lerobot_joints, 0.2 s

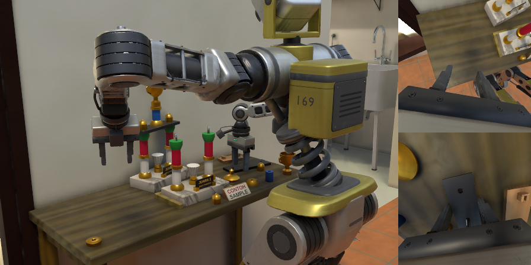R joints 49 47 -68 85 64 -79 -44, 459 -276 13, 0 0 -100, 99 -17 0, 55. L joints 48 109 -62 137 88 -47 4, 318 341 206, 37 -20 -91, -48 -88 0, 54. Torso joints 368. Base. Camera -617 893 532, 72 -65 -24, -67 -74 -1
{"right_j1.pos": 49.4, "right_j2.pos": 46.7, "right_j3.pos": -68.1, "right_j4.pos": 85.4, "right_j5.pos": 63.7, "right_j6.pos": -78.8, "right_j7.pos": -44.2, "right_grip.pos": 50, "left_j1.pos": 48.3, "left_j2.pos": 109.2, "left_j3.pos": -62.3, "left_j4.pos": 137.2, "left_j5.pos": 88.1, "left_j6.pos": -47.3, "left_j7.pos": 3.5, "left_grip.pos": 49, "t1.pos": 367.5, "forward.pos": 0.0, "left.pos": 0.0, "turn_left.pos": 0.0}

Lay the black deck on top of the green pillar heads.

{"right_j1.pos": 49.4, "right_j2.pos": 46.7, "right_j3.pos": -68.1, "right_j4.pos": 85.4, "right_j5.pos": 63.7, "right_j6.pos": -78.8, "right_j7.pos": -44.2, "right_grip.pos": 41, "left_j1.pos": 48.3, "left_j2.pos": 109.2, "left_j3.pos": -62.3, "left_j4.pos": 137.2, "left_j5.pos": 88.1, "left_j6.pos": -47.3, "left_j7.pos": 3.5, "left_grip.pos": 49, "t1.pos": 367.5, "forward.pos": 0.0, "left.pos": 0.0, "turn_left.pos": 0.0}
